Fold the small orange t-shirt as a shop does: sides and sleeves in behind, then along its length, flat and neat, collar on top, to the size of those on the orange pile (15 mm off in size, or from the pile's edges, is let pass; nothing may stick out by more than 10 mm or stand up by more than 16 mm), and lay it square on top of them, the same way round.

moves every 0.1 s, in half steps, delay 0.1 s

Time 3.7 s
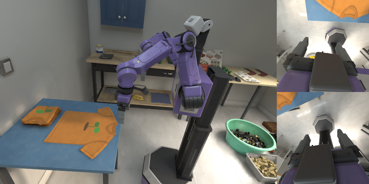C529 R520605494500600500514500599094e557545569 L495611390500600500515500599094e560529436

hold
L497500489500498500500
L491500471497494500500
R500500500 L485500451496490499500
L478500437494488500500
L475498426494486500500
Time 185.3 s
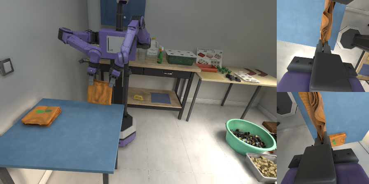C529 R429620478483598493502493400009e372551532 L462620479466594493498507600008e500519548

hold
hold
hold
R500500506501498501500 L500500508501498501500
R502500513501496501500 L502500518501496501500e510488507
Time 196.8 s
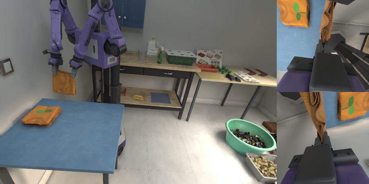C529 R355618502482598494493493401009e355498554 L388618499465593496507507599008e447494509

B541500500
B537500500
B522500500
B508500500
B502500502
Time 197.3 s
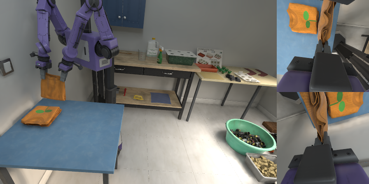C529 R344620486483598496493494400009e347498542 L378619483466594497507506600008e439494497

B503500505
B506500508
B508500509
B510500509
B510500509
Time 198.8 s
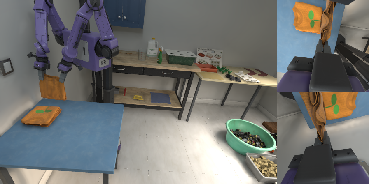C529 R346618479482598494498493400009e344498532 L379618478465594494502507600008e438494492

hold
hold
hold
hold
hold
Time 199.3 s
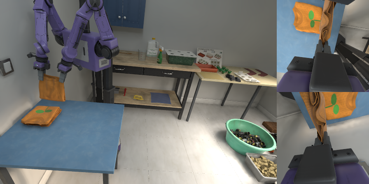C529 R345618479482598494498493400009e344498532 L379618478465594494502507600008e438494492

hold
hold
hold
hold
hold
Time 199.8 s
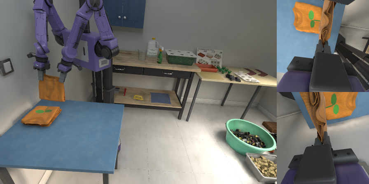C529 R345618479482598494498493400009e344498532 L379618478465594494502507600008e438494492

hold
hold
hold
hold
hold
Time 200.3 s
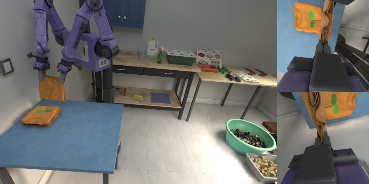C529 R345618479482598494498493400009e344498532 L379618478465594494502507600008e438494492

hold
hold
hold
R496502499 L496502499
R492504500 L492504500
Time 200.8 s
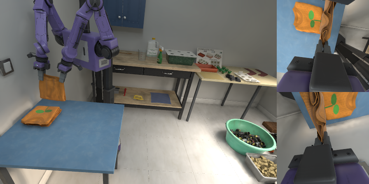C529 R345619479482598494498493400009e344498532 L379619478465594494502507600008e438494492

R487506499500498500500 L487506499500498500500
R484508499 L484508499
R483510498 L481510497
R481510497 L481510497
R481512497500498500500 L480512495500498500500
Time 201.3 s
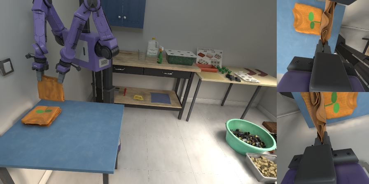C529 R342620478482598493499493400009e343498531 L376620478466594494501507600008e435495492

R480512495 L481512494
R481512494 L481512494
R483514492 L483514492
R485514492500498500500 L485514492500498500500
R488514492 L490514491
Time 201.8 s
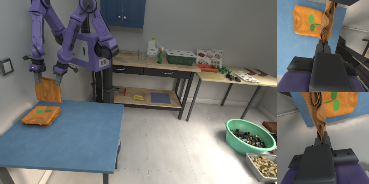C529 R338623477482598493500493400009e341500529 L372623476466594494500507600008e429497490

R494514489 L494514489
R497514489503500500500 L496514486501498501500
R498514485 L498514485504498501500
R500514482506498500500 L500514482507498501500
R502514477508498500500 L500514479508500500500e499512462
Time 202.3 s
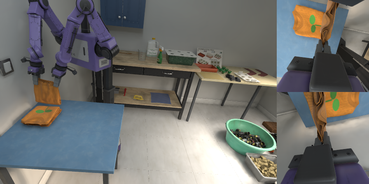C529 R337627474483598495501495400009e339503524 L370627473466594495498505600008e426500484

R502514477510498501500 L502514474508500500500e499514459
R500514476510500501500 L499514475510500501500e501514457
R500516476508500500500 L500516476510500501500e502516456
R500518476508500500500 L500516476508500500500e502518456
R500518476508500500500 L500518476507500501500e502518459
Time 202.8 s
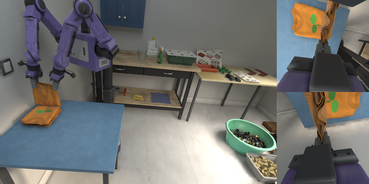C529 R337630469483599502502502400009e337509517 L370630468466594502498498600008e426503475

R500516476507500501500 L500518476507500501500
R500516476507500501500 L502518477507500501500
R502516477507500501500 L502518477508500500500
R502518477507500501500 L502516477508500500500
R500516479507500501500 L500516479507500501500
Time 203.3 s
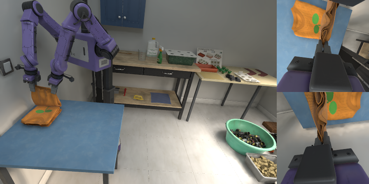C529 R337633464483598507502508400009e336513512 L370634463466594507498492600008e426507468

R499516480506500500500 L500516479507500501500
R499514483506500500500 L500516482
R499514483506500500500 L501514484506500500500
R499512486 L501510487
R501510487504500501500 L499508489504500501500e495508493
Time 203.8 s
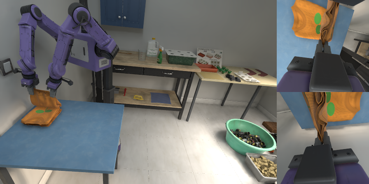C529 R337637460483598512502513401009e335520507 L370637459466593511498487599008e426511462

Le496506496
hold
hold
L500500500
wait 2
R500504497 L501504496501500499500
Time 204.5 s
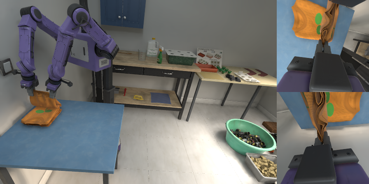C529 R337638459482597513502514401009e336521506 L370638457465593512498486599008e425512461

R501508493503502500500 L502508491503500500500
R501514487 L502514489
R502516483506500500500 L502516483504502501500
R502520480 L502518480506500500500
R502520480506500500500 L502520477506500500500
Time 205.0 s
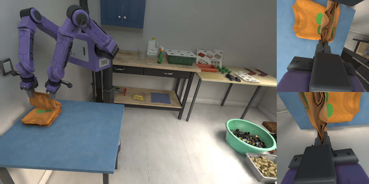C529 R337640456482597516502516401009e336525503 L370640455465593514499484599008e425515458

R503522479 L502522477506500500500
R502524477506500500500 L503524476506500500500
R502526474506500500500 L504526474506500500500
R502526474506500500500 L503526473506500500500e485526487
R503526473504500501500e495546482 L503526473506500500500e480526493
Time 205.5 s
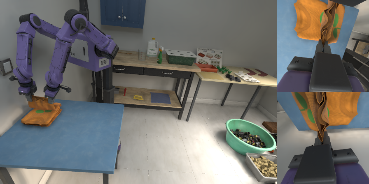C529 R337646451483597520501520402009e336534498 L371646450466592518499480598008e423520454

R503526476504500501500e488550484 L500526473506500500500
R502526477504500501500 L500524473506500500500
R500526476504500501500 L500524476
R500524473503500500500 L502524474504500501500
R502524474503500500500 L502524477
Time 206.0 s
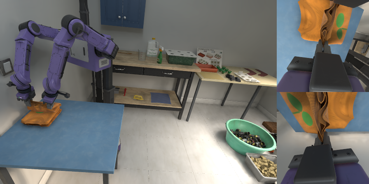C529 R337651446482596523501524403009e335544495 L371651444466592522499476597008e420526451

R500522479503500500500 L500522476504500501500
R499522480503500500500e501544490 L500520479
R498520482503500500500e495544493 L499520480503500500500
R499518483503500500500e493546493 L499518483503500500500
R501516484503500500500e501538496 L499516483
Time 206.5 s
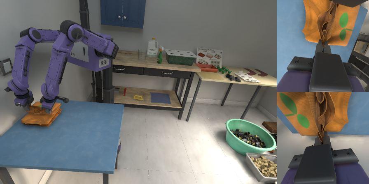C529 R337656441483595526501526403009e335554493 L370656439466591524499474596008e419532448

R499514486e504532496 L499514486
R499510489 L499512489e487514502
R500508492 L500508492e485510505
hold
L499502499
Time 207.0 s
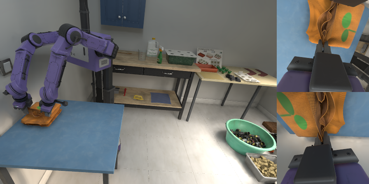C529 R337659438483595527501527404009e336559492 L370659436466591525499473596008e417534448

R499500499
hold
R500500500501500501500 L500500500503500500500
R500500500
hold
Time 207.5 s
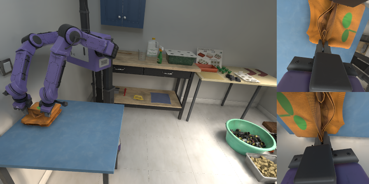C529 R337659438482595527501527404009e336560492 L370659436466590526499472596008e417535448

L500498500500500500500
hold
hold
L500500500
hold
hold
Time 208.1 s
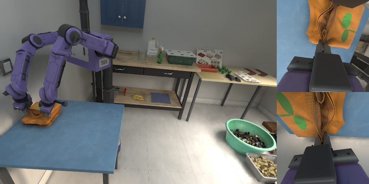C529 R336659438482595527501528404009e336560492 L370659436466590526499472596008e417535448

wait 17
R500502497 L500502497
R500504497 L500504497
R498506496 L500506494
R500506494501500499500 L500506494
R500506494 L500506494501500501500
R500506494 L500506494
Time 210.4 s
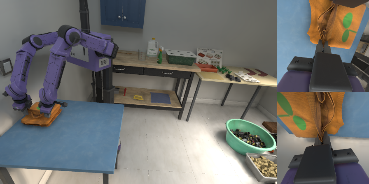C529 R336660437483595527501528404009e337563492 L370660435466590526499472596008e417536448

R500508494503500500500 L500506494
R500508494 L500506494
R500506494 L498506496503498500500
R500506494501500501500 L498506496
R498504493501500501500 L498506496503500500500
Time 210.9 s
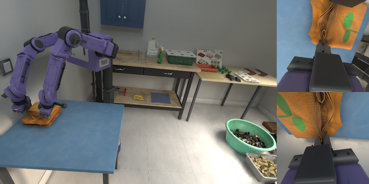C529 R336661436483594529501529404009e338567492 L370661434465590527498471596008e416538447

hold
R498504496503500500500 L500504497
hold
hold
hold
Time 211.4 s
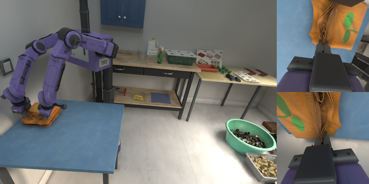C529 R336662435483594531501531405009e340570492 L370662434465590528499470595008e416539447

hold
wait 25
R500502500500500500513 L500502497500500500514
hold
hold
R501500499
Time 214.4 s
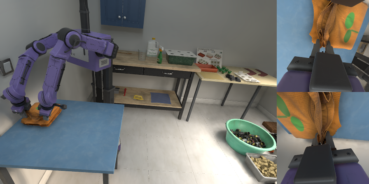C529 R336662435483594531501531405022e340570492 L370662433465590528499470595022e416539447

hold
hold
hold
hold
hold
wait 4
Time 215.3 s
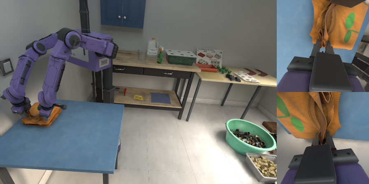C529 R336662435483594531501531405022e340570492 L370662433465590528499470595022e416539447

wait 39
R499498499 L500498500
hold
R500498497497500500500 L500498497
hold
R501498496 L500498497
R501498496 L501498496
R501498493497498500500 L500498494
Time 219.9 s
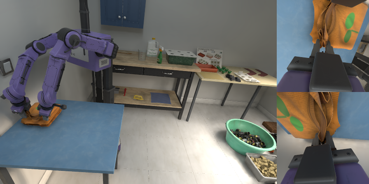C529 R336662434483594529501530405022e340570492 L370662433465590528499470595022e416539447

R500498492 L501498493497500500500
R499498489496500502500 L501498490496500499500
R501498487494500500500 L501496487494500500500
R502498486493500499500 L499498486493500499500
R501496484493500499500 L501498484492500500500
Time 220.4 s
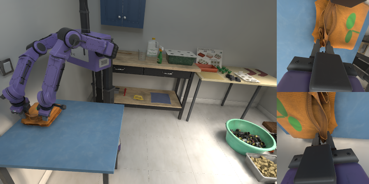C529 R336661432482595527501528404022e341570492 L370661431466590526499472596022e416538447

R500496482492500500500 L501498484492500500500
R500496482490500499500 L502496483492500500500
R502498480490500499500 L502496483493498499500
R500498482490500499500 L500496482490498499500
R502498480492500500500 L500496482490500499500
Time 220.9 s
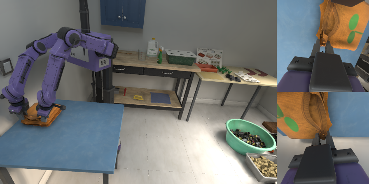C529 R336661429482596521502522402022e341569492 L370661428465591521499477597022e416537447

R500496479492500500500 L500496482490500499500
R500496479490500499500 L502496480490500499500
R500494479490500499500 L500496482492500500500
R500494482490500499500 L502496483492500500500
R501494484492500500500 L501494484492500500500
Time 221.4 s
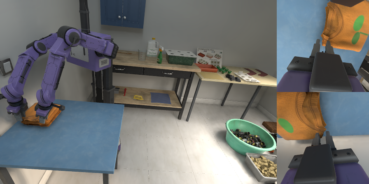C529 R336660424482598514502514401022e341569491 L370660423465593513498485599022e416536448

R501492484492500500500 L501492487490500499500
R501488487492500500500 L499488489490500499500
R501484487490500499500 L500484492490500499500e504486504
R500482492490500499500 L500482492493500499500
R501480493 L500480494493500499500
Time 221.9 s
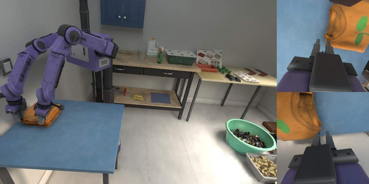C529 R336658420482598507501507400022e340565491 L370658420466594507498492600022e417533449

R501478496494500500500 L501478496
R501478496494500500500 L500478497494500500500
R500478497494500500500 L500478500
R500478497496500499500 L500478500494500500500
R500478500 L501478501
